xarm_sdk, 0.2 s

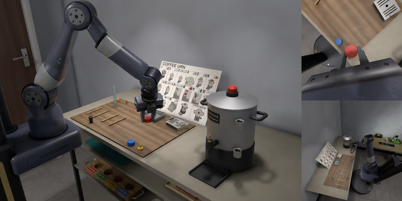R 390 -274 941, 18 34 -93, 88 -48 0, 35. Base. Camera -336 -1064 1460, 64 67 -38, 71 -70 -6
arm.set_servo_cartesian([389.7, -273.8, 941.3, -179.8, -22.3, 61.5])
arm.set_gripper_position(268)
base.move(0.0, 0.0, 0.0)

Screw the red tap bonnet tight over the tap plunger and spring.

arm.set_servo_cartesian([396.6, -320.8, 961.1, -179.8, -22.3, 59.5])
arm.set_gripper_position(7)
